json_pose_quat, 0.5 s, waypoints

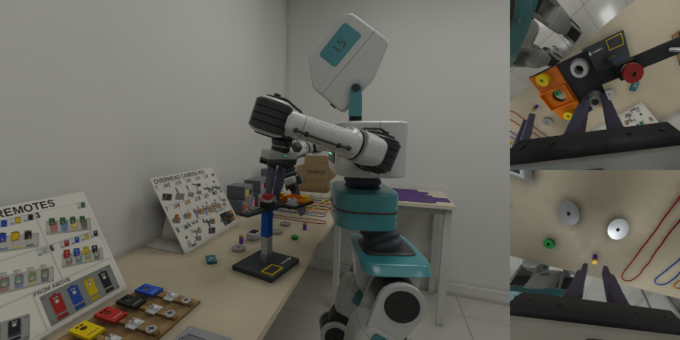R 241 -258 84, -34 3 -94, -10 -99 0, 36. L 345 44 211, 17 -10 -98, 67 74 4, 29. Base. Camera 244 1064 429, 16 -98 -12, -99 -16 0
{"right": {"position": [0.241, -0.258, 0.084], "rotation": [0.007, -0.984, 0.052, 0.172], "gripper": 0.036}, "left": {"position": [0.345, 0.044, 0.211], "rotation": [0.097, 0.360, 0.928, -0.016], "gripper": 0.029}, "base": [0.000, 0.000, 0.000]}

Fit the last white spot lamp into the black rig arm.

{"right": {"position": [0.229, -0.254, 0.050]}, "left": {"position": [0.345, 0.044, 0.210], "rotation": [0.097, 0.359, 0.928, -0.016], "gripper": 0.040}}
